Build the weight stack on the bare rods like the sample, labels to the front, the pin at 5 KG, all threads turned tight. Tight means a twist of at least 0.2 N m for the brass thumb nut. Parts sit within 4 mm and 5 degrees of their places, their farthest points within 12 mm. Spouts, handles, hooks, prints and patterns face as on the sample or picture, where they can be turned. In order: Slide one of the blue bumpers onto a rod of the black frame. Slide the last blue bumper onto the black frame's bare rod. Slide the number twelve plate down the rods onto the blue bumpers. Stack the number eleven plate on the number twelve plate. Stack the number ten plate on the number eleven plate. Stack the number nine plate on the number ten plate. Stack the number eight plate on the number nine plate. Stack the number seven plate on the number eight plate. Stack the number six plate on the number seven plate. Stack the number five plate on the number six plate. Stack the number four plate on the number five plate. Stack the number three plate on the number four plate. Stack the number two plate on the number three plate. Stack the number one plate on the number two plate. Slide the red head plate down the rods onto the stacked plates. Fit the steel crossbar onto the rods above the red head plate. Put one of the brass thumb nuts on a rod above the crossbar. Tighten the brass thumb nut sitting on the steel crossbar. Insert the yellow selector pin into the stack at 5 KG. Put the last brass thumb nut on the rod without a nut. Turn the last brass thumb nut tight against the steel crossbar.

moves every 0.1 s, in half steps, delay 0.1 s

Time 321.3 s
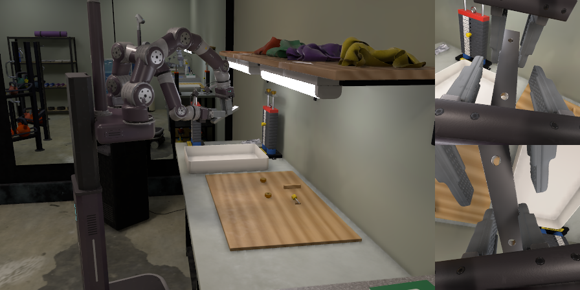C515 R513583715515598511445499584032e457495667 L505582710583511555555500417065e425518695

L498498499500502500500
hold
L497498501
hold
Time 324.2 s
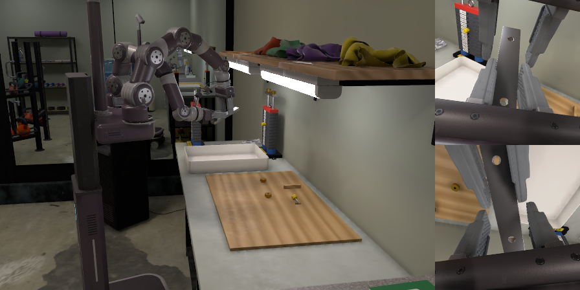C515 R512582714515598511445499584052e457495667 L507585710583514554555500416032e426519696

R499484502 L496494500
R503464503
R504448489498494499500 L485492505500498500500
R506444468496484500500 L472490510500496500500
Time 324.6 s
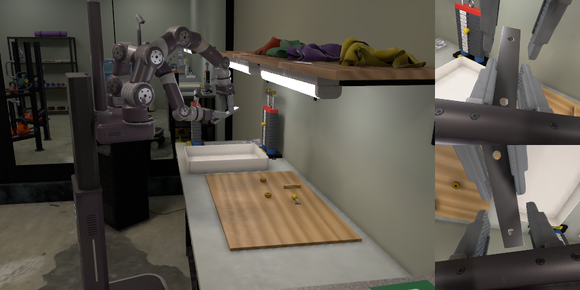C515 R514576714515598511444500583052e456493666 L506584711583514554555500416032e425518696

R504476437494472500500 L464486542499488502500
R500526408490462498500 L462482584500478504500
R502562393487456499500 L460480616499470508500
R506576393487452499500 L455478629497468507500
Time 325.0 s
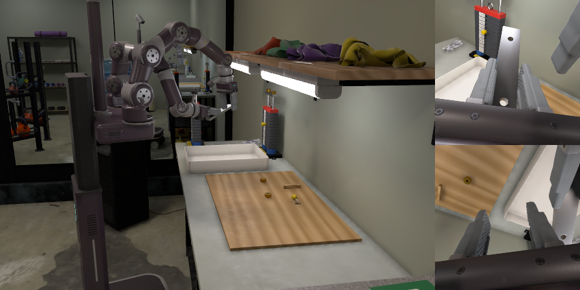C515 R515579696513599508425505565052e456490658 L498581726574518565566502425032e422512702

R514580396487448501500 L451476633497466507500
R518582400487446501500 L447476634497466507500
R524584402488444502500 L442476630495466507500
R530586402490444503500 L441474627493466506500
